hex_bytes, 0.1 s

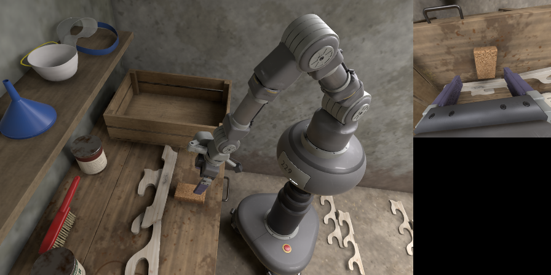R 17 793 542, -33 95 1, -4 0 -100, 94. Camera 1690, 4 73 68, 100 -5 0

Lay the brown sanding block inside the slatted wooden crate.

8068188328237DD827000
